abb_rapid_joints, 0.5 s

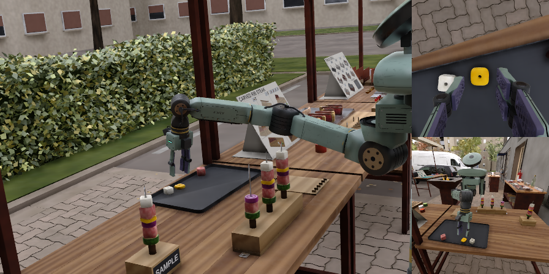R joints 18 101 -82 54 -95 96 52, 921 88 897, 20 -6 -98, -30 -95 0, 45. Torso joints 561. Base. Camera -79 1475 1437, 52 -82 -24, -86 -51 -9
MoveAbsJ [18.4,101.4,-82.4,53.8,-94.9,95.8,52.5], vmax, fine, tool0;
g_MoveTo 44.8;
Set_torso [560.6];
Set_base [0.0,0.0,0.0];

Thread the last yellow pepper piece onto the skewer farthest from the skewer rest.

MoveAbsJ [19.8,97.9,-84.1,57.3,-96.4,92.5,54.6], vmax, fine, tool0;
Set_base [-0.1,0.1,0.0];
